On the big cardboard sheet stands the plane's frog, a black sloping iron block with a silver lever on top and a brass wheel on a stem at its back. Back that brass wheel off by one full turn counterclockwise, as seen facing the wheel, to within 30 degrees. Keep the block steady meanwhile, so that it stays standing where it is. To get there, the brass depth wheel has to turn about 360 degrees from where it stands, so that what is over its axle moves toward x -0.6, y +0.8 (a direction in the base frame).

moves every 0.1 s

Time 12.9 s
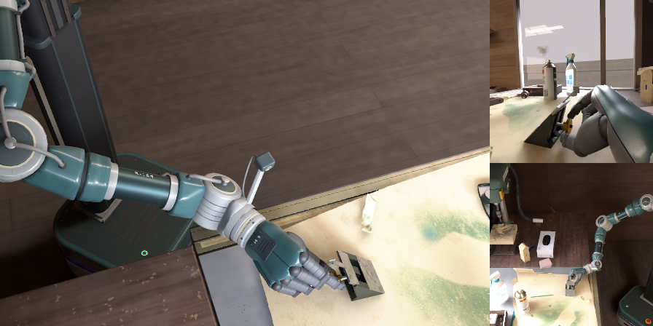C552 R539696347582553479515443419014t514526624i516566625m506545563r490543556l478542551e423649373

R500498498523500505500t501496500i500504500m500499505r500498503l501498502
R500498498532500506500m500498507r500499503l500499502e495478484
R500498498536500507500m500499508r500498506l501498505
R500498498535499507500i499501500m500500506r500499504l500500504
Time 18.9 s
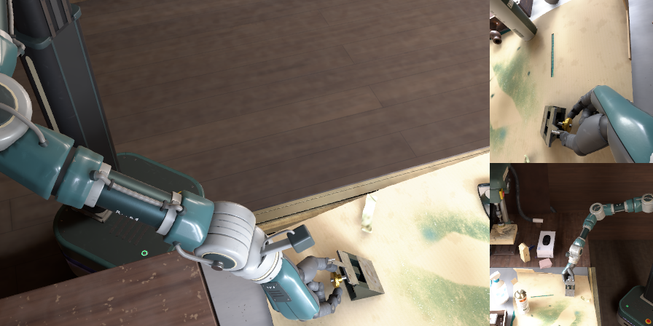C552 R539696346567554552520554418011t515528624i515565625m506543574r490540566l479539559e428622361

R499499503493501499500t501514496i501488496m500500497r500500497l501500497
R499498503489500498500m500500497
R499498504485500497500t501514496i502487496m500500497r500500497l501501497e492508501
R499499505483500496500m500500497r500500497e488519504
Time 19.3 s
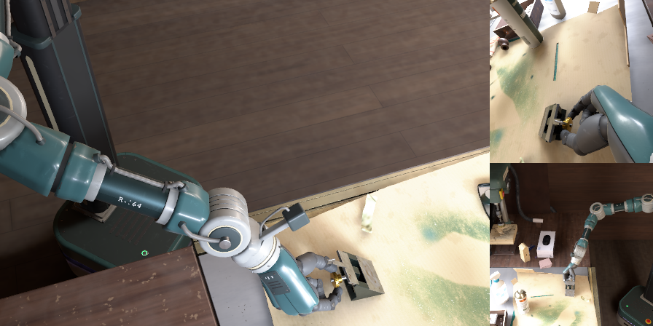C552 R539696346569560541521538410009t515530624i515565625m506544570r490540562l479540556e427622360

R499499505481500495500m500500497l500500498e485529508
R499498504478500494500m500500497r500501497l500500498e485533511
R499498504476500494500e487533513
R500498504475500494500m500500497r500501497l500501498
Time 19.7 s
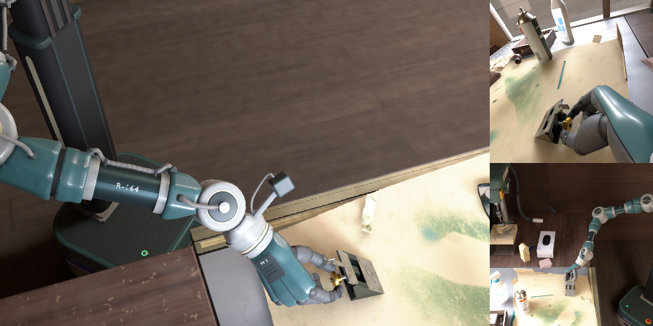C552 R539696347573564525524511403009t515530624i516565625m506544567r490541559l479540553e420635364

R500498504475500494500
R499498504476500494500m500500497r500501498l500501498
R499499505476500493500
R499500504475500493500m500501498r500501499l500501499e499524516
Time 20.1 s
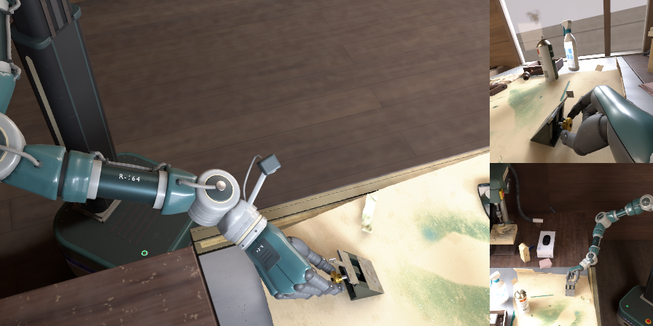C552 R539696347579562500523471407009t515530624i516565625m506544563r490542556l478541551e417646371

R499500504479500495500
R500499503485500496500t502512497i502489497r500501499
R500498503491500497500t501505499i501495499
R500499502t500499500i500501500m500499501r500499500
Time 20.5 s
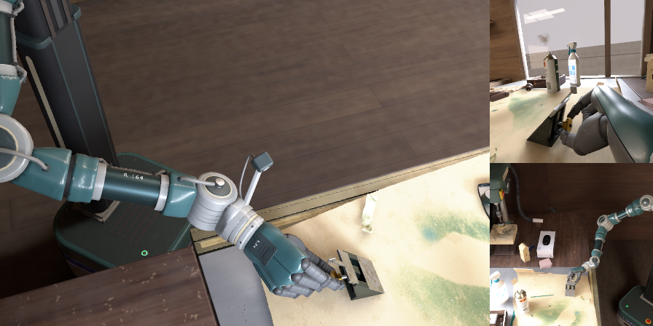C552 R539696347582557489521453414010t515530624i516565625m506545562r490543556l478542551e417652375

Rt500499500r500499501
Rt500499500i500502500
R500498500505500501500t500499500i500502500
R500498499512500503500t500497500i500504500
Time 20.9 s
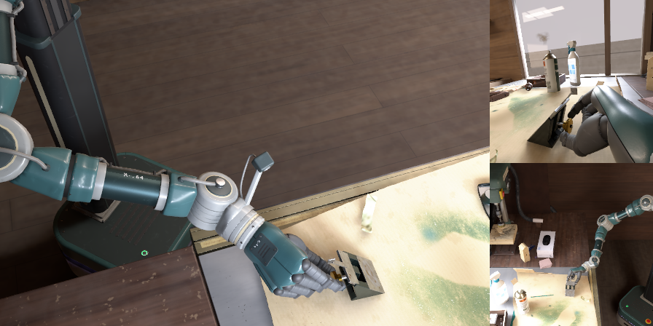C552 R539696347581558492521457412014t514527624i516568625m506544563r490542557l478542551e418651374

R500498498521500506500i500502500
R499499498529500507500t501497500e502472481
R500499498531500508500m500500503r500499502l500499501
R499500497529500508500t500498500i499501500m500500506l501497503e509464480
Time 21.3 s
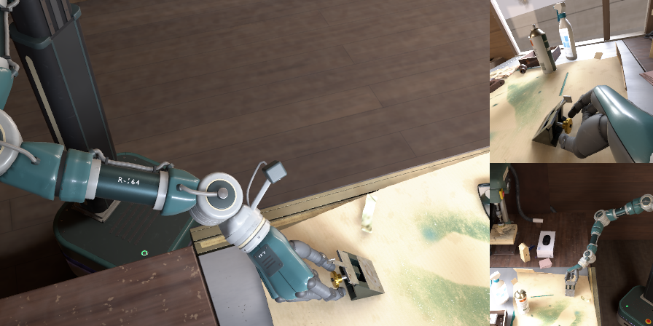C552 R539696347575564516523497403018t515524624i516569625m506543565r490541558l478541552e418642368

R499500498528500507500m500500506r500499506l500499504
R499500498526500507500t500499500i500502500m500500506r500499504l501499503
R499500499522500506500i500501500m500500505
R499500499520500505500r500500502l500500503
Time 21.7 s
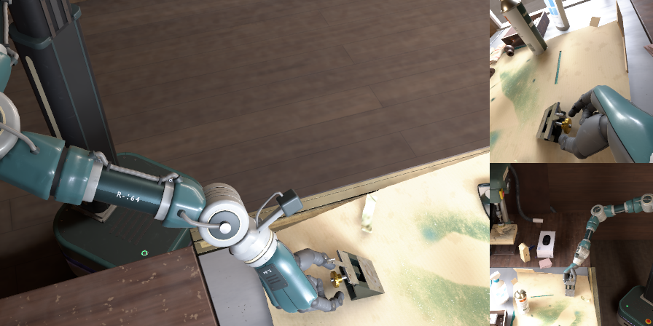C552 R539696346570561538522532408019t515523624i515571625m506543572r490540562l479539555e423629362

R499500500519500505500t500504500i500498500m500500503r500500504l500499504
R500499500517500504500t500505500i500496500
R500499502514499503500t500505500l501500502
R500499502508499502500t500499500i500496500
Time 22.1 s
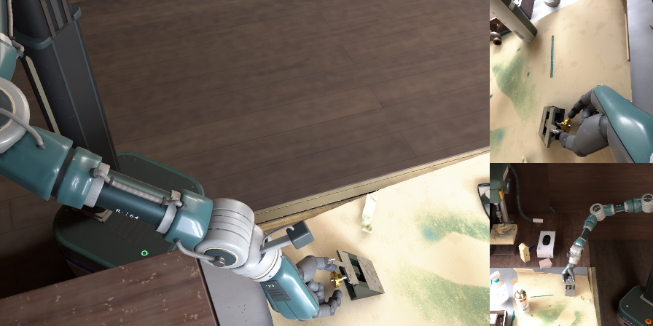C552 R539696345567555551520553417014t515526624i515568625m506543574r490540566l479539559e427624361

R500499502503500501500t500499500i500496500
hold
Rt501503500i500499500m500501500
Rt500501500
Rt500502500
Rt500506499i500495499m500500499r500500499
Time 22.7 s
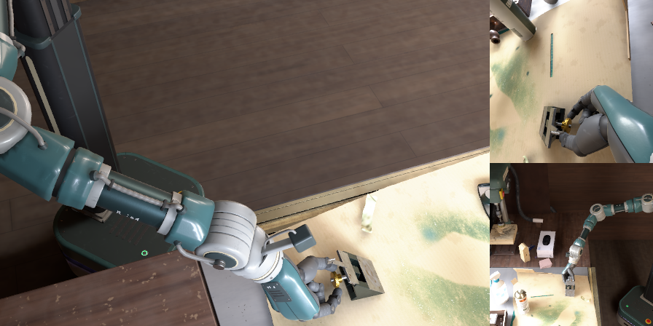C552 R539696345566554551519554418013t515526625i516566625m506544574r490540566l479539559e428624361

R499499502497500499500t501511497i501489497m500500497r500500497l500500498
R499498502493500498500t501514496i501487496
R499498503488500498500i502488496m500500497r500500497l501500497
R499498504484500497500t501514496i502487496m500500497r500500497
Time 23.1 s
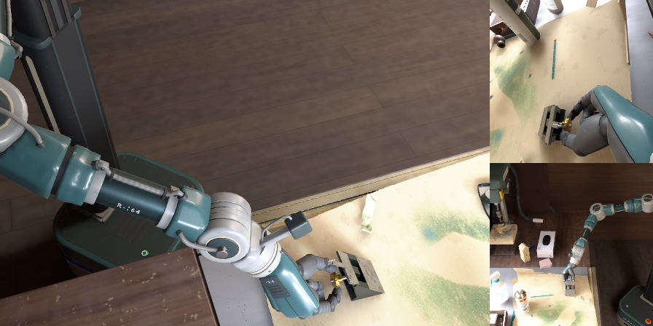C552 R539696345568559544521543412010t515529624i515563625m506544571r490540563l479539557e427624361

R499498505481500495500m500500497l501500498e489517504
R499498505479500494500m500500497r500500497l500500498e485527508
R499498504477500494500m500500497l500500498e486531511
R500498504476501494500t501513497m500500497r500500497l500500498e489530513
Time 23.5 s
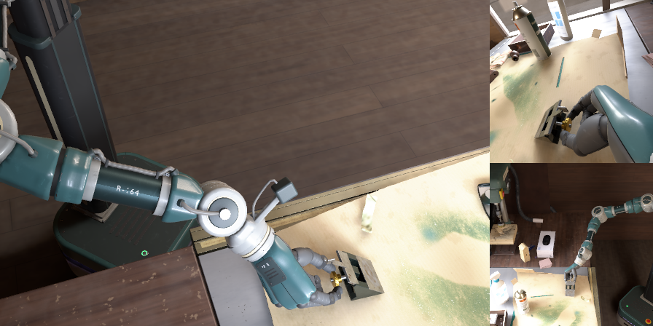C552 R539696346572564526523513404010t515529624i515563625m507544567r491540560l479539554e421633363

R500498504475501494500
R499498504475500493500m500500497r499501498l500501498
R499498504475500493500
R499499504475500494500
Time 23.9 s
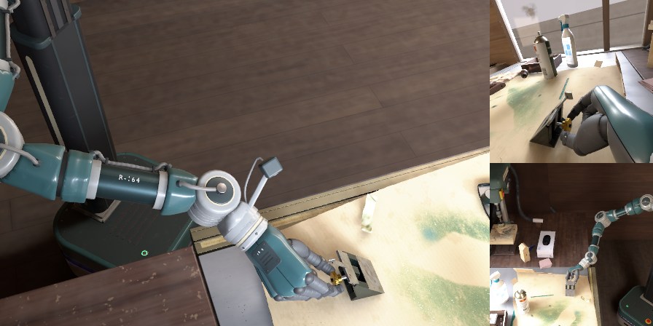C552 R539696347578562503523476406010t514529624i515563625m507544564r490540557l479540552e418644369

R500499504476500494500m500501499r500501499l500501499e501521514
R500499503481500495500
R500499503486500496500t501510497i501490497
Rt501503499i501497499
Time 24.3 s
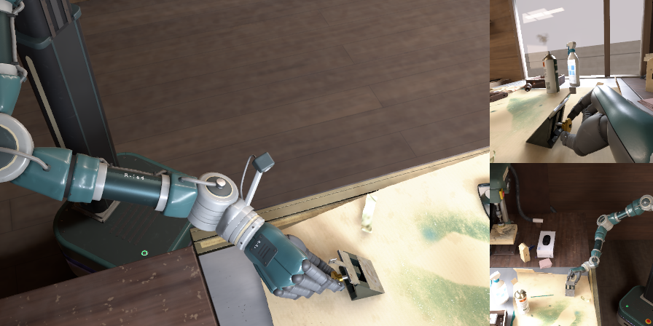C552 R539696347581557489521454414011t514529624i515563625m507545563r490541557l478541551e418651374

R499499502497500499500t500499500i500501500m500499501r500499501l500499501
Rt500499500i500502500
R499499501501500500500t501499500i500502500
R500499501507500502500t501498500i500503500
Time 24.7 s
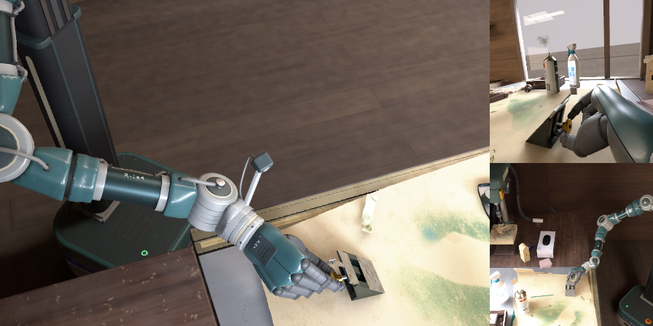C552 R539696347582556489521453414014t514526624i515566625m507544564r490540558l478540552e418651375

R500498499515500504500t501495500i500505500m500500501r500500501l501500501
R500498498524500506500t500496500m500499505r500500503l501499504
R500499498529500507500m500499507r500499504e502472481
R500499499530499507500i500502501m500500506r500501505l500500502
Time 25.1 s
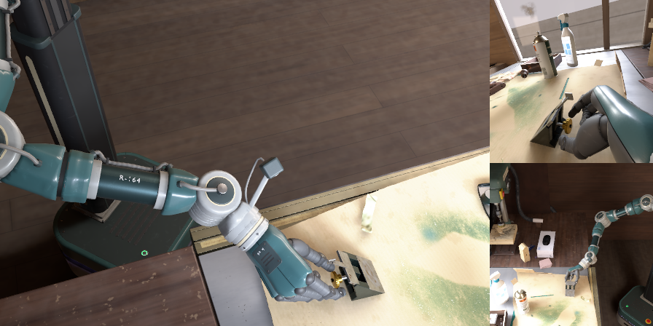C552 R539696346577563510523487403019t515522624i515570625m507543570r490539561l479539556e418644369

R500499498528499507500m500501505r500500504l500500502e509463481
R499500498527499507500r500501503
R499499498524499507500r500500502l500500502
R499500499521500506500m499500501r500500502l500500502
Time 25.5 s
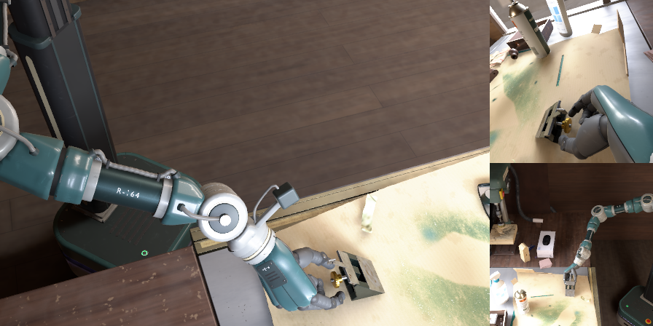C552 R539696346571562534523525406021t515522624i515572626m507544573r490540565l478539558e422631363

R499500500519500505500
R499501500518500505500t501502500i500496500m500500501
R500499500517500504500t501505500i500493500
R500499502515500503500t500505500
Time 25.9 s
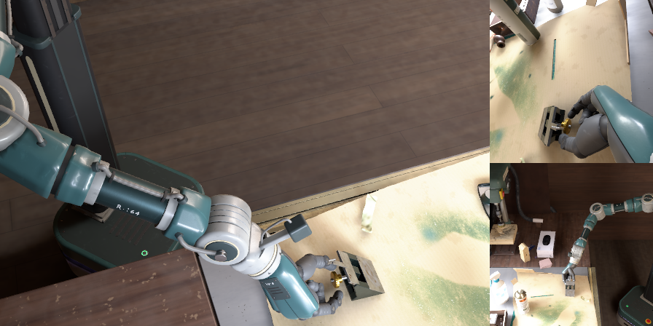C552 R539696345567556549521549415016t515525624i515567626m506544574r490540566l478539559e427623361

R500499503509500502500t500504500i500495499
R499499503504499501500t500504500
Rt500501500i500496499
R499499502500500500500t500506498i501491498m500500499r500500499l501500499
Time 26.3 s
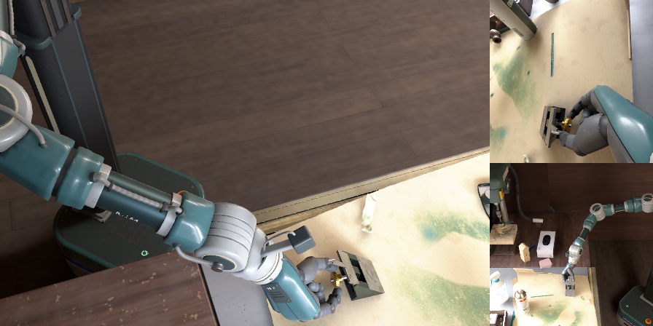C552 R539696345566554552521554419012t515527625i515565625m507544574r490540566l478539559e428623361

Rt501511497i502486496m500500497r500500497l501500497
Rt501513496i502485495
Rt501513497m500500497r500500497
R499498503496500499500i502486496m500500497r500500497l500500498
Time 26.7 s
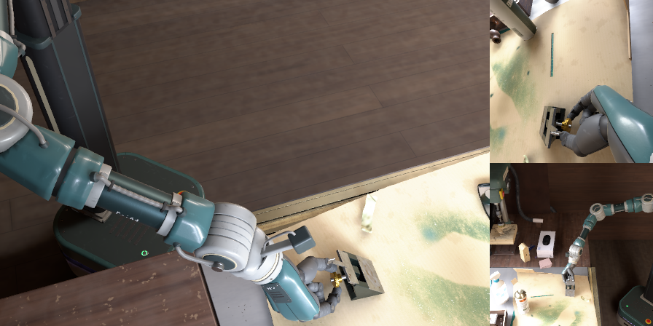C552 R539696345566554552520554418010t515528624i515563625m507544571r491540563l479539556e428623361

R499498503491500498500m500500497l500500498
R499498504487500497500m500500497r500500497l500501498
R499498504484500497500e493509501
R499498505482500496500m500500497r500500497l500501498e487522505
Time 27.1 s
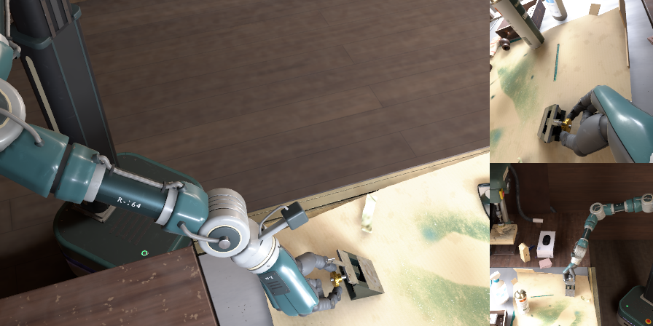C552 R539696346568561541522536409011t515528624i515563625m507544567r491540559l479540554e426623361

R499498505479500495500e484532509
R499498504477500494500i502487496m500500497r499501498l500501498e485534512
R500498504476500493500
R500498504475500493500m500501498l500501499
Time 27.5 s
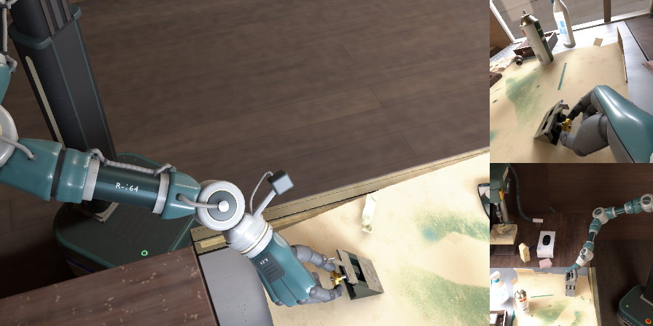C552 R539696346574564521524503403011t515528624i515563625m507544564r490541557l478541552e420636365

R500498504475501494500t501512497m500501498r500501499
R499499504475501494500i502488497
R499499504474500493500r500502499e497525517
R499499504475500493500t501511497
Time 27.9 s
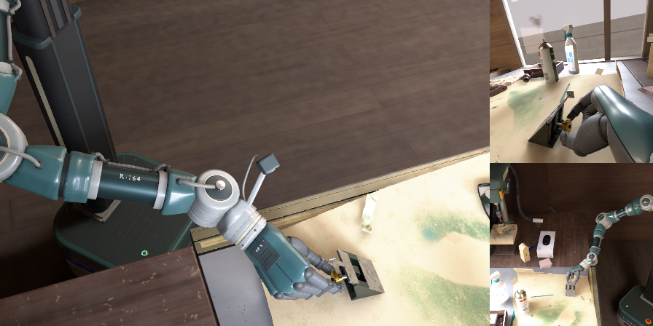C552 R539696347579561497523466409011t515528624i515563626m507545563r490542556l478542551e417648372

R500499504481500495500t501509498i502489497
R500499503487500497500t500506499i501493498
R500498502492500498500t500502499i500498499
Rt500501500i500501500
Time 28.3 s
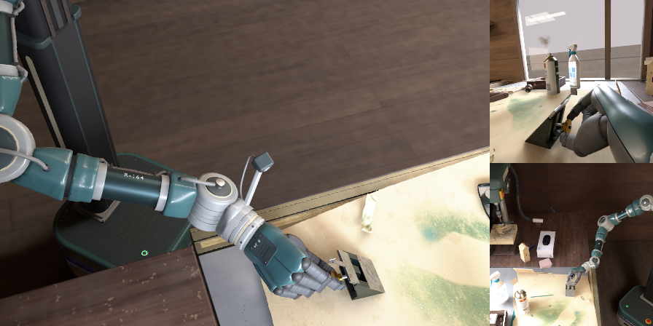C552 R539696347582557488521451415012t514526624i515563626m507545563r490543556l478542551e417653376

Rt501500500i500502500
R499499501501500500500t501499500i500502500
R499499500508500502500t501498500i500503500
R500499499516500504500t500495500i499507500m500499502r500499501l500499501
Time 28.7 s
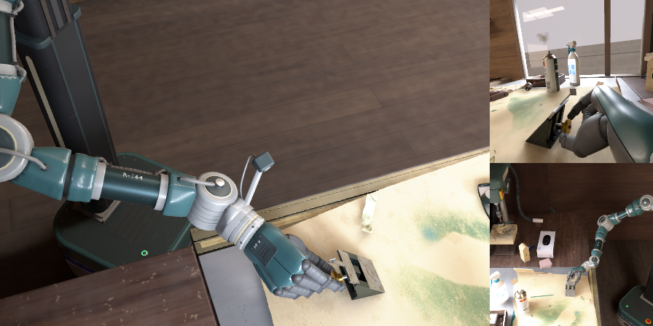C552 R539696347581558492522458412016t515525624i515566626m507545563r490543556l478542551e417652375

R500498498524500505500t500496500i500506500m500499506r500500503l500500503
R500499498529500507500t500498500m500498507r500499504l501498505e504470479
R501499498530499508500m499499507r500499507l500499503
R500499498529499508500t500501500m499500506l501497504e510463479
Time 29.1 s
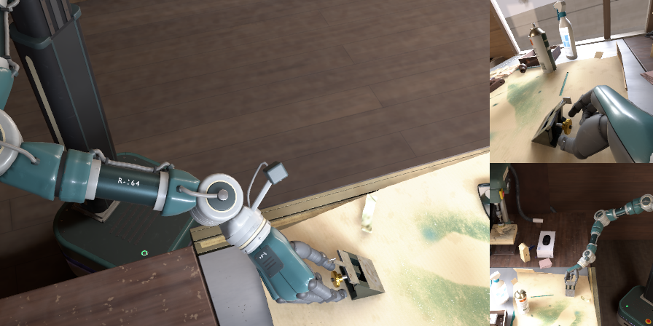C552 R539696346576564513524492403021t515522624i515571626m507543570r490541561l478540555e419642368

R499500499528500507500r500499505
R499499499525500506500r500500502l501499503
R499500499522500506500r500500502
R499500499520500505500m500500501r500500501
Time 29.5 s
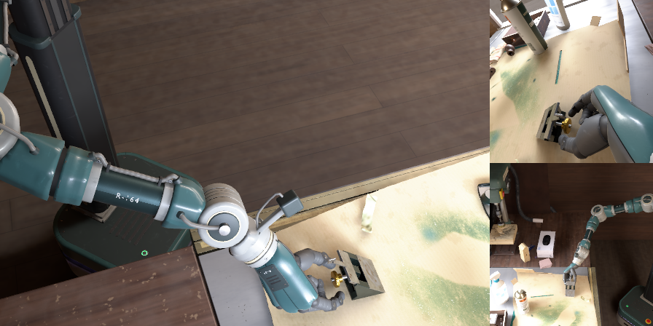C552 R539696346569561539522533408020t515522624i515572626m506543574r490541566l479539559e423629362

R499500500519500505500t500504500i500496500
R499500500517500505500t500505500i500494500
R500499502514500503500t500505500
R500499503509500502500t500505500i500495500
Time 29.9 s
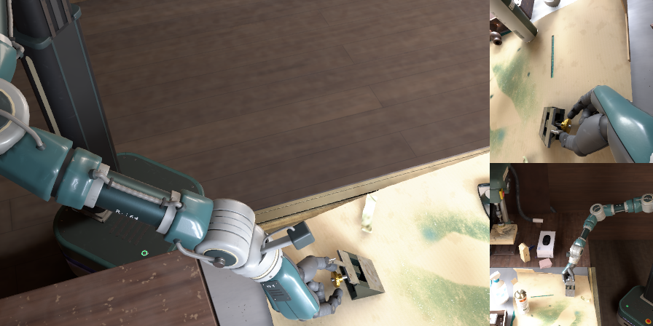C552 R539696345567554551520553418013t515527625i516566626m506543574r490540566l479539559e427625361

Rt500503499i500497499
Rt501508498i501492498m500500498r500500498l500501499
Rt501513496i501487496m500500497r500500497l501500497
Rt501513496i501487496m500500497
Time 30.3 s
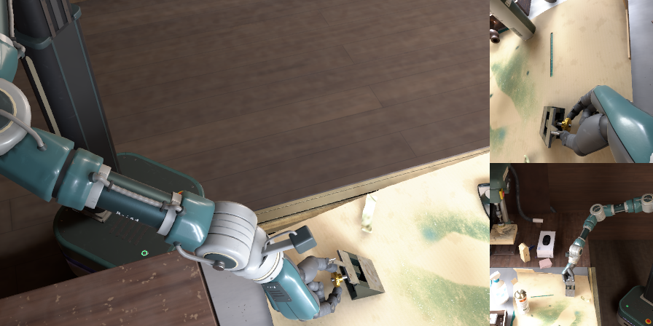C552 R539696346566554552519555419010t515529624i515564625m506543572r490540564l479539557e428625361

Rt501514496i501487496m500500497r500500497l501500497
R499499501i502487496m500500497r500500497
Rm500500497l500500498
Rm500500497r500500497l500500498
hold
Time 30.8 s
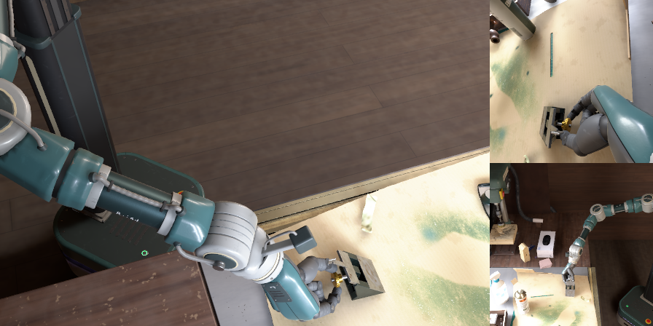C552 R539696346566554552519555419009t515529624i515564625m506544568r490540560l479539554e428625361

Rm500500497r500501497l500501498
hold
R499499502497500499500m500500497r500501498
R499499502493500498500
R498499502488500497500m500501498r499501498l500501499
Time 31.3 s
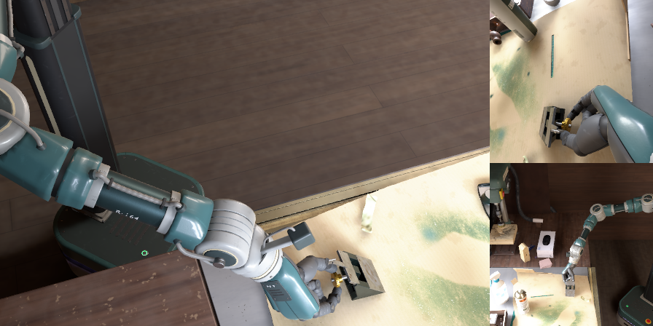C552 R539696346567555550520551416009t515529624i515564625m506544564r491541557l479540552e427624361

R498499503484500496500
R499499505483500496500
R499498505480500495500e487524507
R499498505478500494500
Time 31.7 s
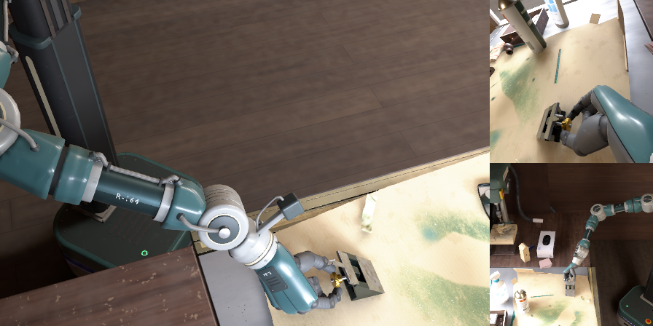C552 R539696346569561538523532408010t515529624i515564625m506545563r490542556l478541551e423629362

R499498505476500493500
R500498505475501493500
R500499504475501493500
R500499504475500493500
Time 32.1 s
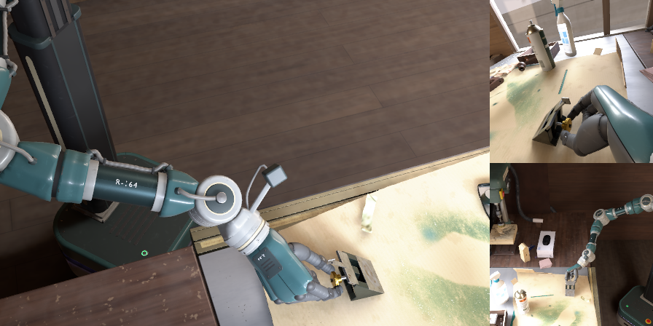C552 R539696346576564513524492403010t515529624i515564625m506545563r490542556l478541551e418642368

R500499504475500493500
R499499504476501493500e499524517
R499499504480501494500
R500499504485500496500t501511497i502489497r500501500l500501500
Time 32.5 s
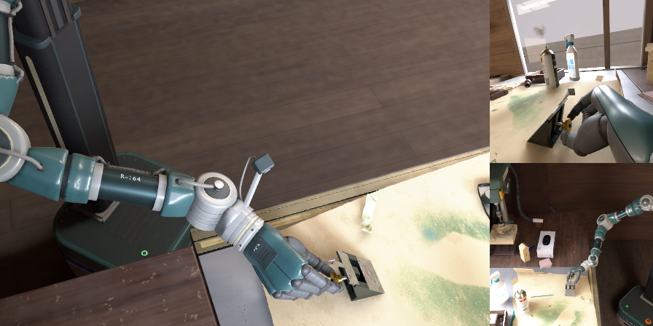C552 R539696347581558493521459411010t514529624i515564625m506545563r490542556l478541551e417651374

R500499502492500497500t501505499i501495499
R500499501497500499500t500499500i500501500r500499500l500499500
Ri500501500r500499500l500499500
R500498502499500500500t500499500i500502500
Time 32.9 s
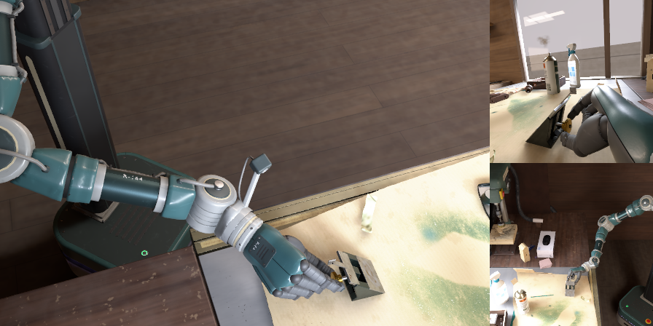C552 R539696347583555489521452414013t514527624i515565625m506545563r490542556l478541551e417653376

Rt501498500i500502500
Rt501496500i500504500m500500501
Rt501495500i500505500m500499505r500499502l501498502
Ri500505500m500498507r500499506l501499505
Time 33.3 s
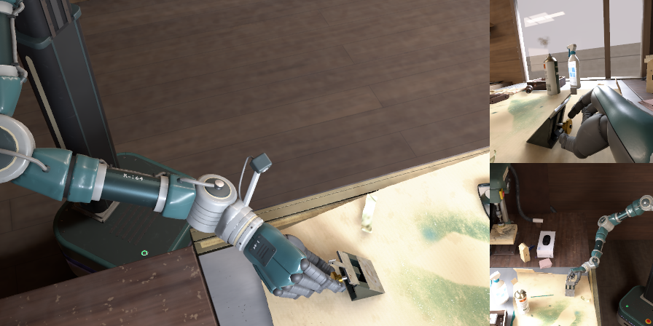C552 R539696347583555489520452415018t515524624i515569625m506544564r490541557l478540551e417653376

R499499501m500499507r500499505l501499504
R495498500m500500506
R489495498501500500500m500501504r500500502l500501503
R482489497503499501500m500500502r500500502
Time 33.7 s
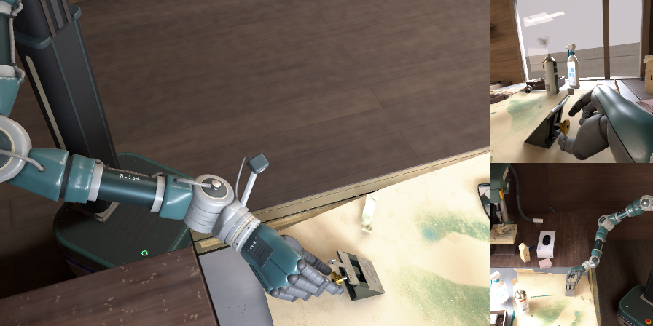C552 R537695346583555489520452414021t515522624i515572625m506543573r490540562l478539556e415652375

R476483495504499501500t500497500i500502500m500500501r500500502l500500503
R472476493504500502500t500492500i500507500m500500501r500500502
R471470493505500502500t500487500i500513500r500500502
R474465495506499502500t500483500i500516500r500500502l501500501e473462482
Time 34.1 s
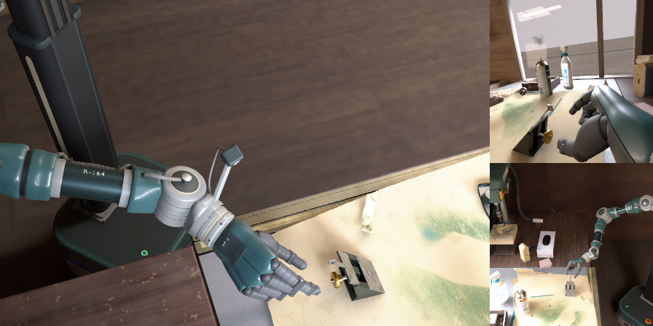C552 R526686343581558493522459412032t515515624i515579625m506543574r490540565l478539559e404643369

R478463496505499502500t500482500i500517500e477460483
R484467496504499502500t500482500i500514500
R489477498503499501500t500484499i500514499
R495486499i500510498
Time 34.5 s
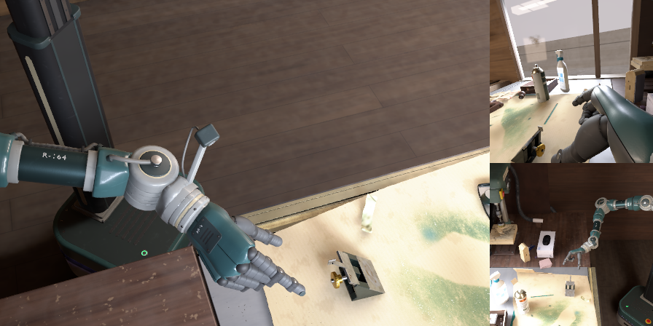C552 R519673341580560498524465409065t515492624i515600625m506543574r490540566l479539560e396629363

hold
hold
hold
hold
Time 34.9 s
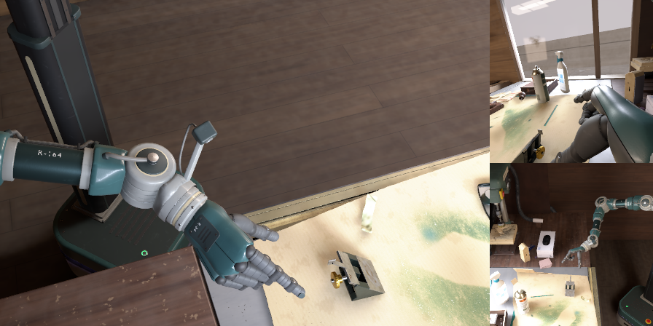C552 R519672341580560498524465409072t515488623i515606624m506543574r490540566l479539560e395628363

hold
hold
hold
hold
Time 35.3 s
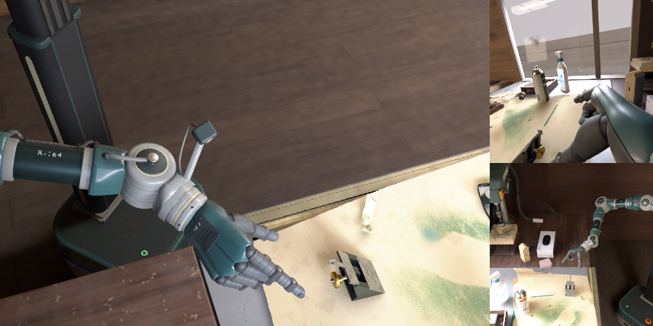C552 R519672341580560498524465409072t515488623i515606624m506543574r490540566l479539560e395628363

hold
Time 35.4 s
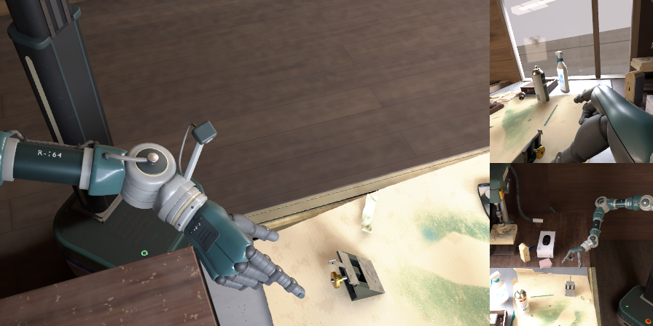C552 R519672341580560498524465409072t515488623i515606624m506543574r490540566l479539560e395628363

hold
hold
hold
hold
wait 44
done
